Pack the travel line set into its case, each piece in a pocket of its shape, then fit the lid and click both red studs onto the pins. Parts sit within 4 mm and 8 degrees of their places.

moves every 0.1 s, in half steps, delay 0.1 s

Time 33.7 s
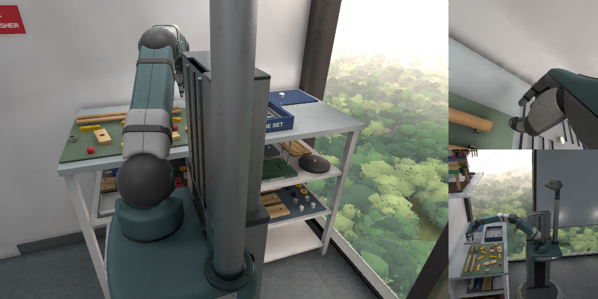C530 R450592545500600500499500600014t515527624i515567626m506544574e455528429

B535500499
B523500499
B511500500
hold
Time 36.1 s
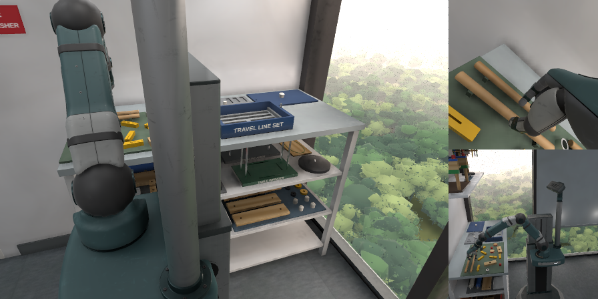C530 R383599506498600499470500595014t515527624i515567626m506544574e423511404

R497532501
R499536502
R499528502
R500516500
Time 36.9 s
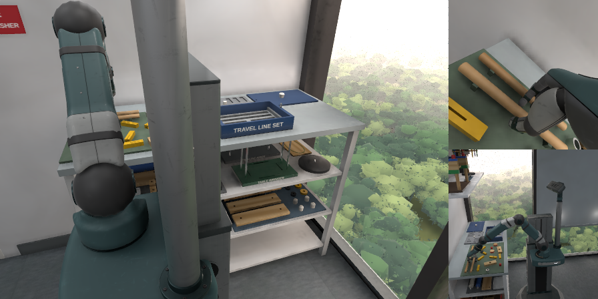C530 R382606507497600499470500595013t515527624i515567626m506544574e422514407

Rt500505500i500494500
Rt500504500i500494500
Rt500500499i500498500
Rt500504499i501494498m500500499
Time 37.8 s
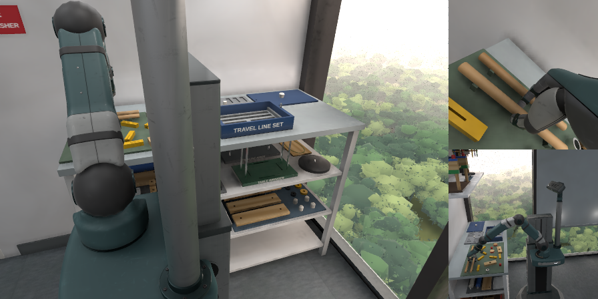C530 R382606507497600499470500595005t515532624i516560625m506544571e422514407

Rm500500497
hold
R500496500m500500497
R500480500
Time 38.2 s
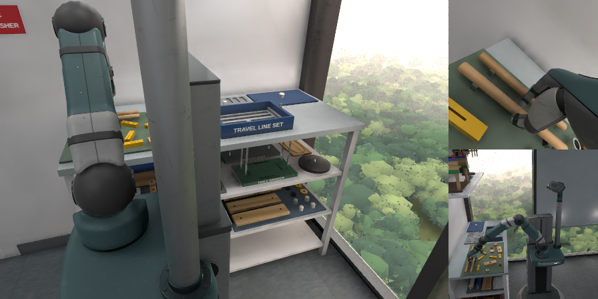C530 R382606507497600499470500595005t515532624i516560626m506544568e422514407

R500458500m500500497
R500438500
R500424500m500501497
R500424500
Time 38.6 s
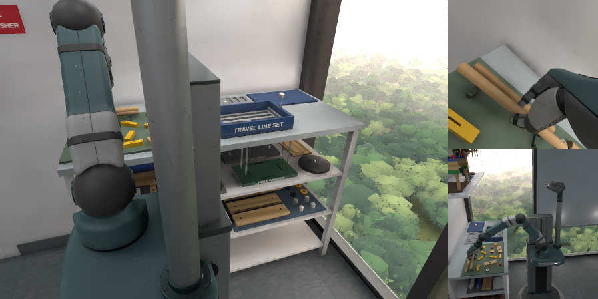C530 R382596507497600499470500595005t515532624i516560625m506544564e423511404

R500430500
R500458500
hold
hold
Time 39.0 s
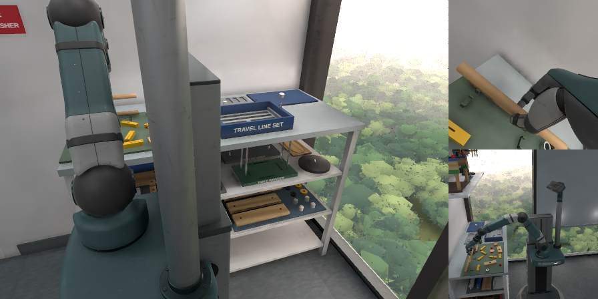C530 R382584507497600499470500595005t515532624i516560625m506545562e425509400

hold
hold
B495500500
B487500500
B477500500
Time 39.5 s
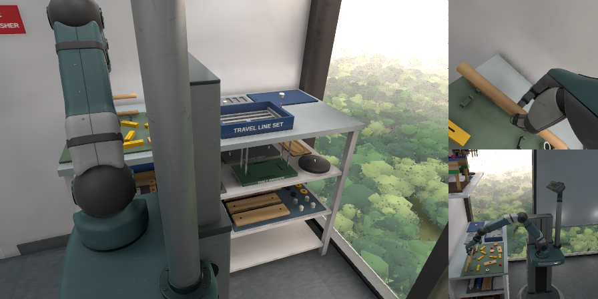C530 R382585507498600499470500595005t515532624i516560625m506545562e425509401

B468500500
B460500500
B453500501
B447500501
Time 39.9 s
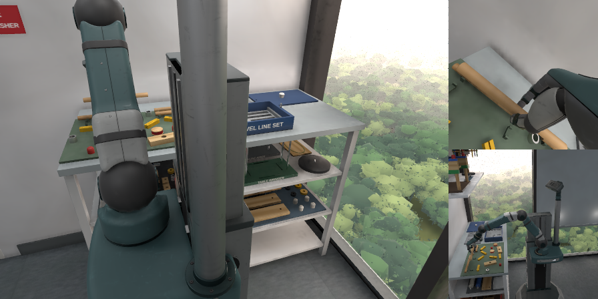C530 R395585511498600499470500595005t515532624i516560625m506545562e438509405

B441500501
B436500501
B433500501
B432500501
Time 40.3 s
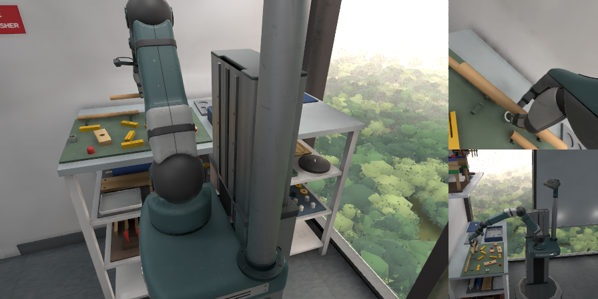C530 R419585518498600499469500595005t515532624i516560625m506545562e462509412

B432500501
B432500501
B434500501
B438500501
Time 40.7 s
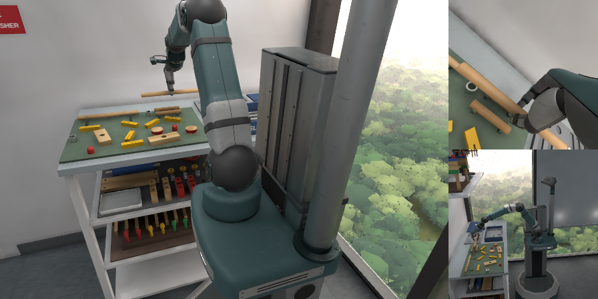C530 R448585527497600499469500595005t515532624i516560625m506545562e491509421

B443500500
B448500500
B455500501
B463500501
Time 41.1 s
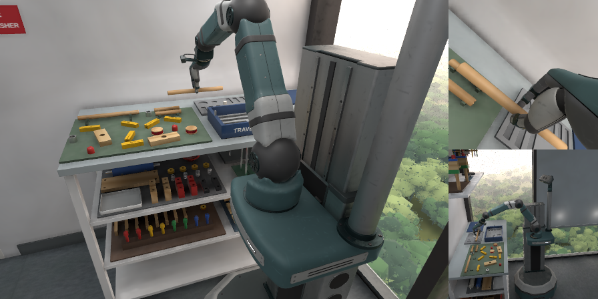C530 R472585535497600499469500595005t515532624i516560625m506545562e515509429

B472500500
B480500500
B490500500
B494500495
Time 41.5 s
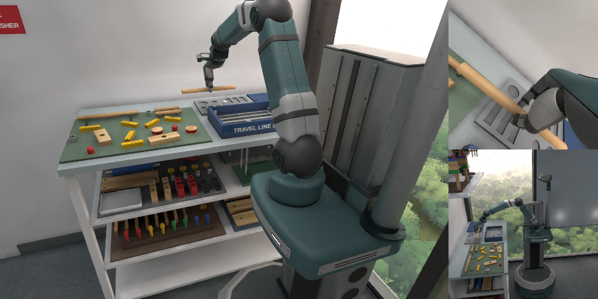C530 R484585538497600499469500595005t515532624i516560625m506545562e527509432

B487500481
B475501463
R508498502 B465502448
R502498501 B460502443
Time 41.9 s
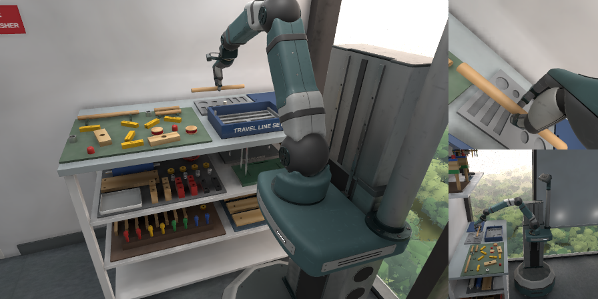C530 R498585544498600499474500597005t515532624i516560625m506545562e536509436

B461502446
B468501455
B480501471
R496500499
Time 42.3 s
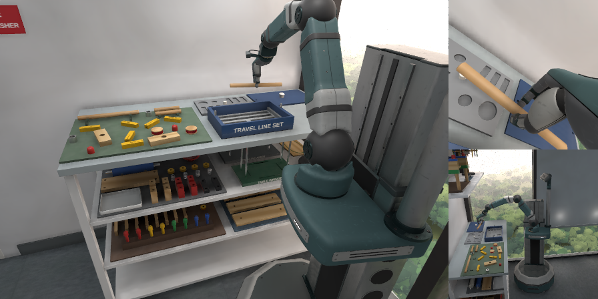C530 R540584556497600500490500600005t515532624i516560625m506545562e558509443

R494500498
hold
Rt502511497i501489496
hold
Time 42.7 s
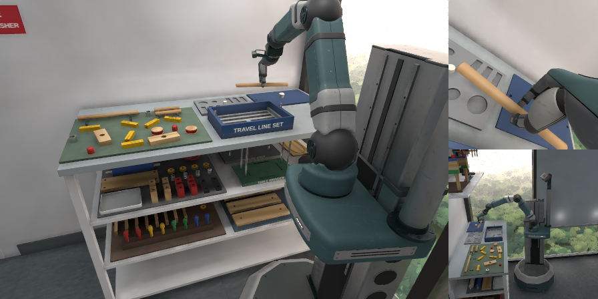C530 R543585556497600500492500600005t515532624i516560625m506545562e561509443

R500500500
hold
hold
hold
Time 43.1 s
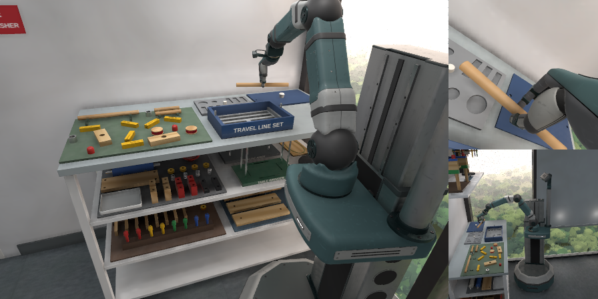C530 R543585556497600500492500600005t516532624i516559625m506545562e561509443

R483494475508496501500
R463490447516492501500
R450490424523488501500
R444496415527486503500
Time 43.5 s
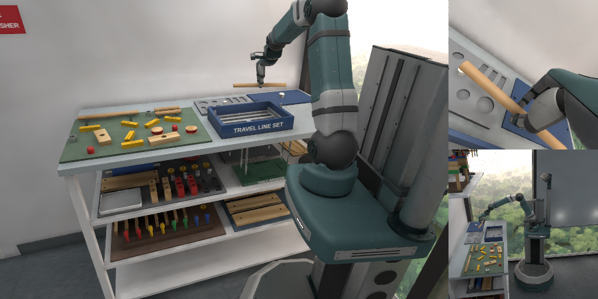C530 R538583549496600508488491599005t516532624i516559625m506545562e560505437

R441502414528484505500
R441506414526484505500
R443520419523484506500
R449538427521486505500
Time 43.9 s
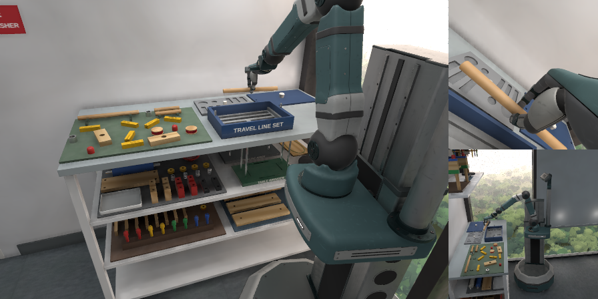C530 R526584531491596528477471593005t516532624i516559625m506545562e561498419

R467560455513490505500
R484576484
R494570498
R498552499
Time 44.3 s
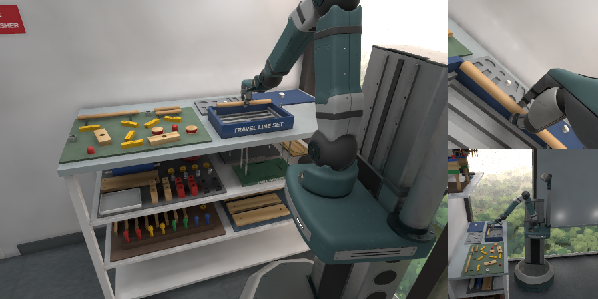C530 R521598524487593535473463589005t516532624i516559625m506545562e559499419

R498534499
R499524502
R500512500
hold
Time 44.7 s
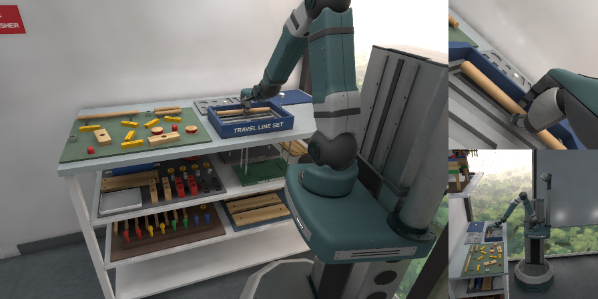C530 R520605524487593535473463589005t516532624i516559625m506545562e557501425

hold
Rt500512497
R500500500501498498500
R500500500503494492500
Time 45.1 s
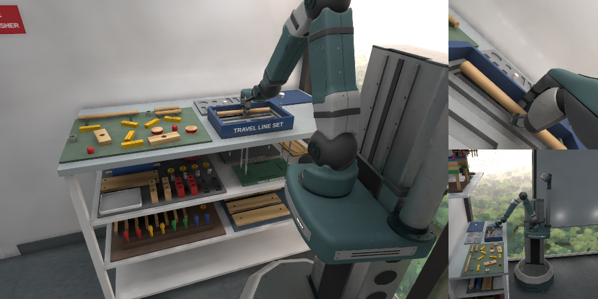C530 R520605523487593535472463589005t516532624i516559625m506545562e557501425

R497502501505490487500
R497504501
R500506500501498496500
hold
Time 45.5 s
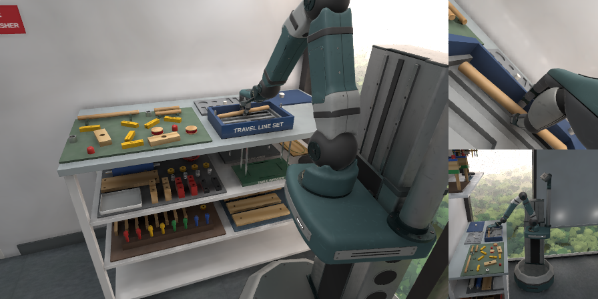C530 R520605524491593537466463586005t515532624i516560625m506545562e557501426

hold
Rt500508498i501492498
Rt500503499i500497499
Rt500499500i500501500
Rt500496500i500503500
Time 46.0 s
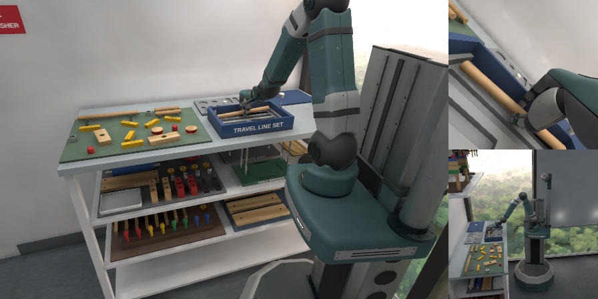C530 R520606524492593537466463586005t515532624i515561626m506545562e557501426

Rt500495500i500503500
hold
hold
Rt500496501
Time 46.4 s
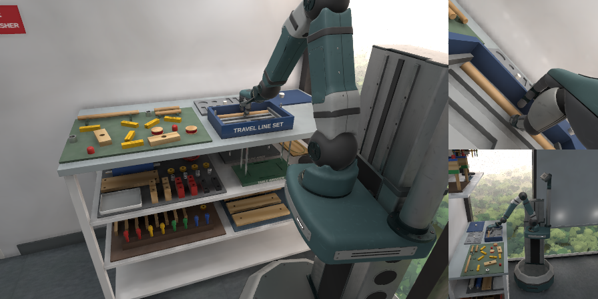C530 R520605524492593537466463586009t515530624i515564626m506545562e557501426

R498500499
R498488499t500496501
R500474500t501496501
R500462500t500499500i500501500m500499503
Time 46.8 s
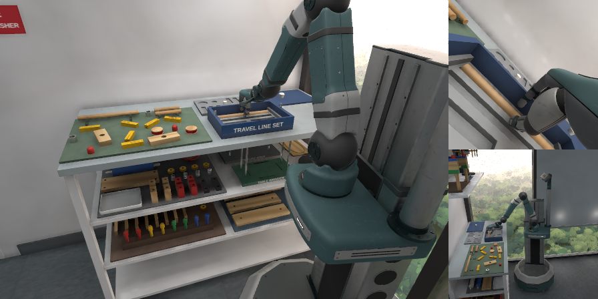C530 R520605524492593537466463586012t515527625i515564626m506545562e557501425

R500458500t500501500m500499504
R500474500m500499508
hold
R500500500
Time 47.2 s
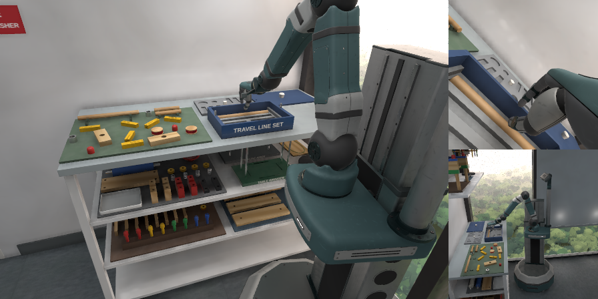C530 R520597524492593537466463586013t515527625i515565626m506544567e559499420

Rm500500502
R498494499t500496500i500505500m500500502
R491468495498498499500t500486500i500515500m500500502
R478444484496494499500m500500502
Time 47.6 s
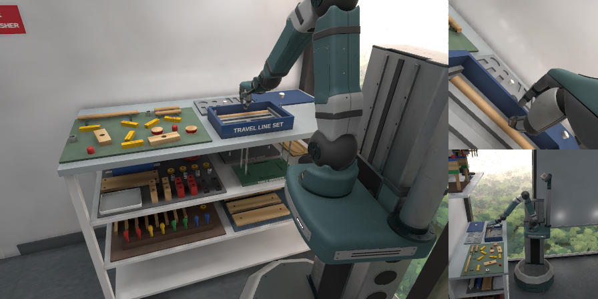C530 R520597524492593537466463586013t515526625i515567626m507544572e559499419

R451450464490488499500m500500502
R423472446484482497500
R409490439481478494500
R406498436481478494500
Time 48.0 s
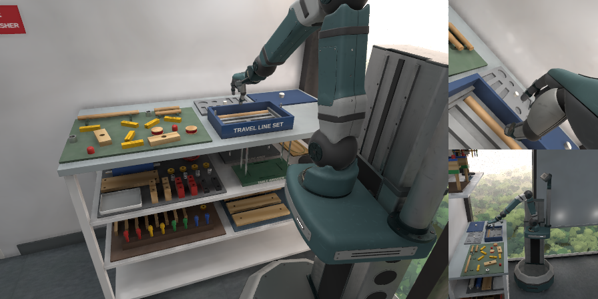C530 R510588516491595529458469585033t515514625i515580626m506544574e560497411

R404502433481478494500
R403504433481476494500
R403506433482476492500
R403512433484478492500
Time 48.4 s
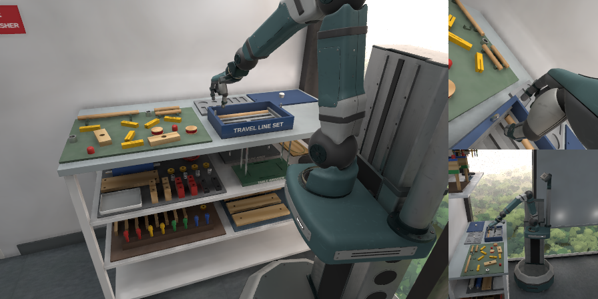C530 R491588502492599515442484580034t515513625i515580626m506544574e558497410

R408526437484478490500
R416542442486480491500
R438550458491488495500
R463548472494492498500
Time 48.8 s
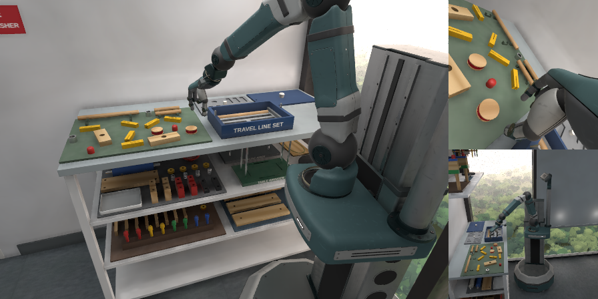C530 R473593489499600503429497571034t515513625i515580626m506544574e551499414

R482530485
hold
hold
hold
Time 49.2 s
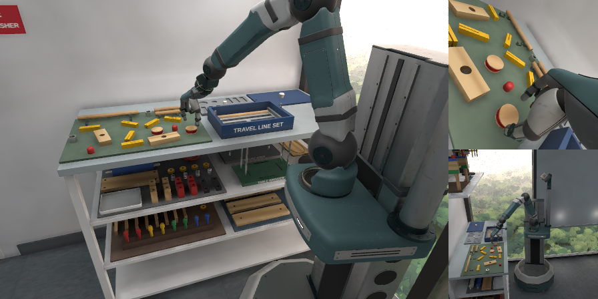C530 R468600485500600501427499568034t515513625i515580626m506544574e546500417

R498518499
R498534499498500499500
R498536499
R500528500
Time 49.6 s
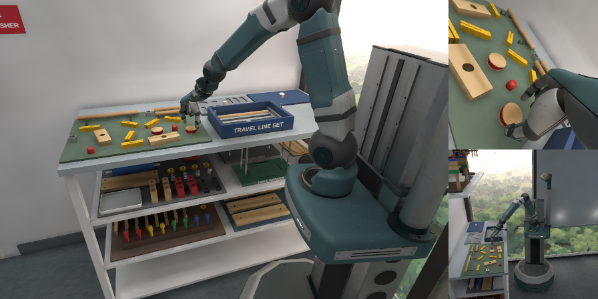C530 R468603485500600500427500569034t515513625i515580626m506544574e545501418

R500516500
hold
hold
Rt500506500i500495500
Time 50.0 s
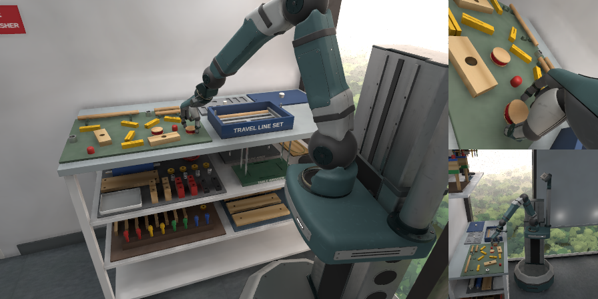C530 R468607485500600500427500569034t515513625i515580626m506544574e543502420

hold
Rt500506500i500495500
Rt500505500i500494500
Rt500505500i500494500
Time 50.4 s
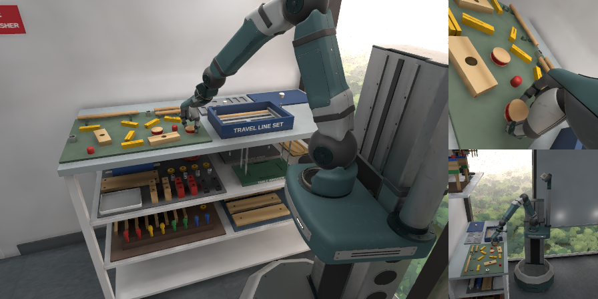C530 R468607485500600500427500569025t516519625i515575626m506544574e543502420

Rt500503499i500496499
Rt500507498i501493498m500500497
Rt500511498i501490498
Rm500500497
Rt501511498i501490498m500500497
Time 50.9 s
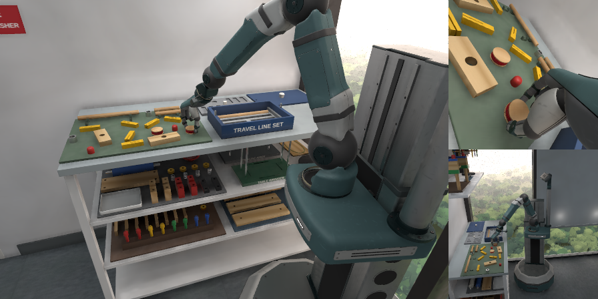C530 R468607485500600500427500569024t515520624i515574625m507544571e543502420

Ri501489498m500500497
Rm500500497
hold
R500498500m500500497
R500488500
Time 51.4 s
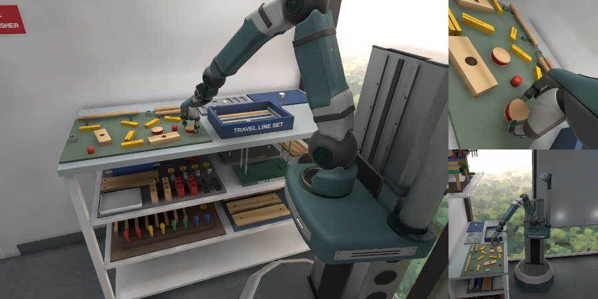C530 R468607485500600500427500569024t515520624i515574625m507544568e543502420

R500474500m500500497
R502464501
R500460500m500501498
R500474500
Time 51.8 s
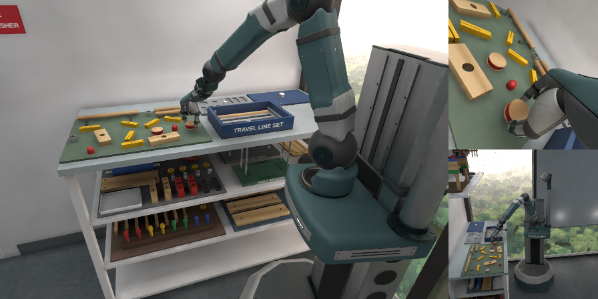C530 R468601485500600500427500569024t515520624i515574625m507544564e545501418

hold
hold
hold
R511470512500504500500
R524442529500508500500
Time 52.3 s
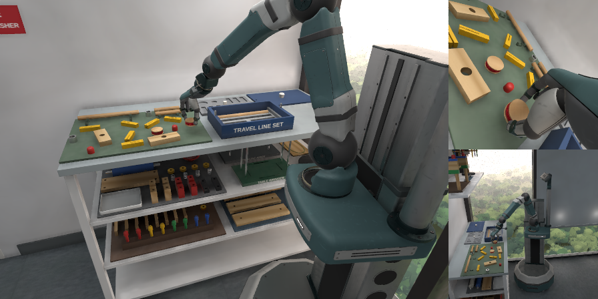C530 R468599485500600500427500569024t515520624i515574625m507545563e546500417

R542440550500514500500
R556456570500518500500
R567476582500522500500
R572490586500522500500
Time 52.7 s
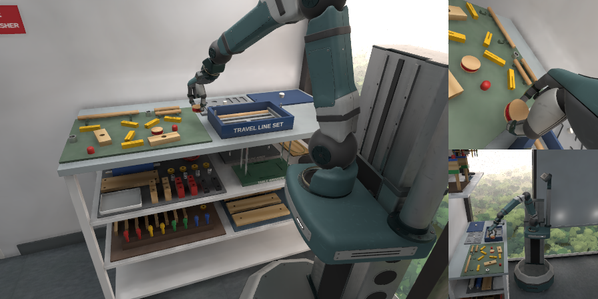C530 R476588495500600500434500575024t515520624i515574625m507545563e551499415

R574498587500522500500
R573500589500522500500
R575500589500522500500
R575502589501520498500
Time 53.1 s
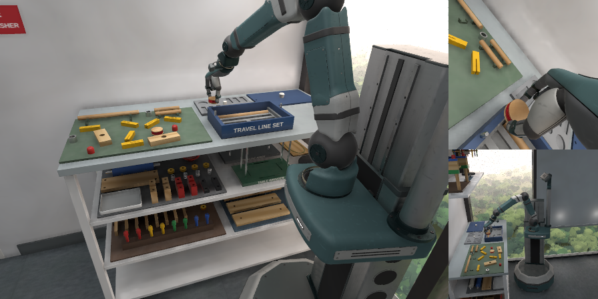C530 R491586513500600499448500586024t515520624i515574625m507545563e552500421

R576502587501520498500
R576500587502520501500
R576500587502520501500
R574502587501518498500
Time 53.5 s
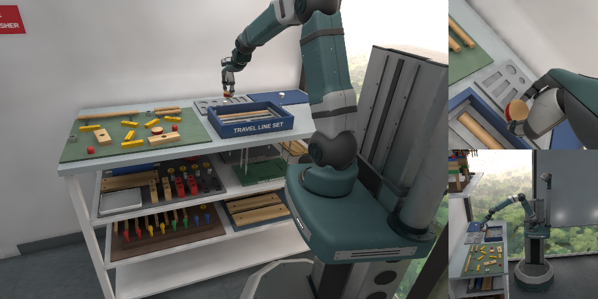C530 R506586532500600499462501593024t515520624i515574625m507545563e552503431

R574508587501516498500
R571518582502516501500
R559542567502512501500
R543564548502508501500
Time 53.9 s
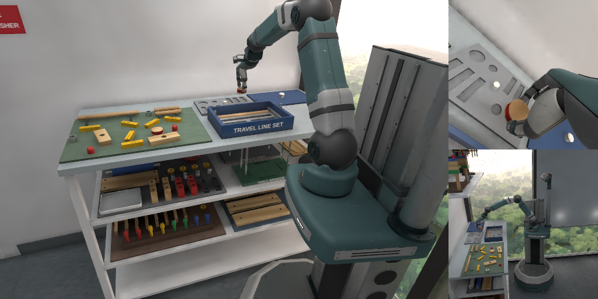C530 R521588551500600499475501597024t515520624i515574625m507545563e554509443

R524566527502504501500
R513556511
R506542502500500500500
R502528501500500500500
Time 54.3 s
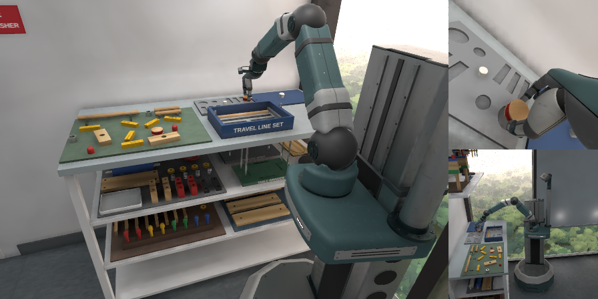C530 R527602558500600500479500598024t515520624i515574625m507545563e554515451

R500514500
hold
hold
hold
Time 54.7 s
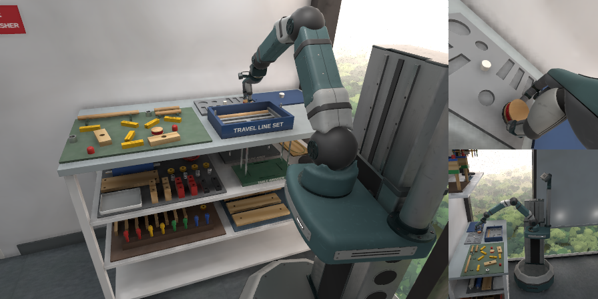C530 R527606558500600499479501598024t515520624i515574625m507545563e554516452

R500502500
R500504500
R500508500
R500508500
R500506500
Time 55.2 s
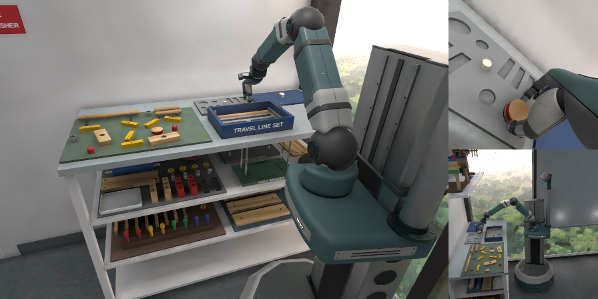C530 R527607558500600500479500598024t515520624i515574625m507545563e554517452

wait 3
Rt500505499i500495499
Rt500501500i500499500
Rt500498500i500502500
Rt500497500i500503500
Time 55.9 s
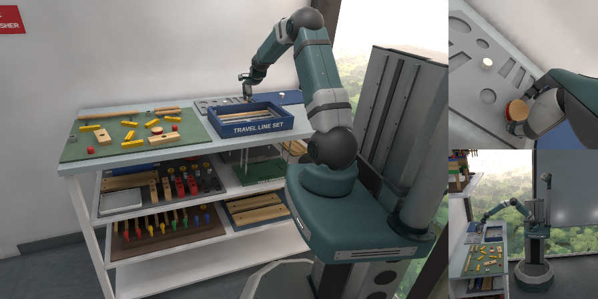C530 R527607558500600500479500598026t515519624i515575625m507545563e554517453

hold
hold
Rt500499500m500499504
Rt500499500m500499507
